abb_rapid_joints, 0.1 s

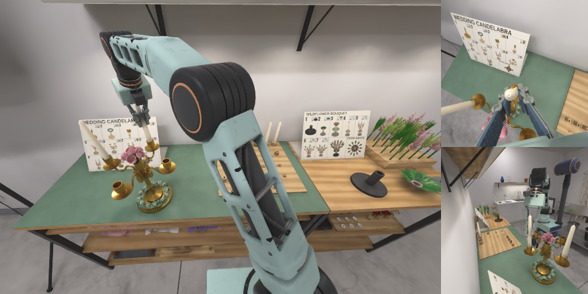R joints -37 32 6 58 -5 69 3, 549 428 371, 30 22 -93, 62 -78 1, 17. Torso joints 390. Base. Camera 5 131 676, 76 -3 -64, -4 -100 0
MoveAbsJ [-36.9,31.8,5.5,57.8,-4.7,68.7,3.4], vmax, fine, tool0;
g_MoveTo 17.5;
Set_torso [390.4];
Set_base [0.0,0.0,0.0];

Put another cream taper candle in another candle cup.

MoveAbsJ [-36.9,31.8,5.5,58.9,-4.7,67.7,3.5], vmax, fine, tool0;
g_MoveTo 8.0;
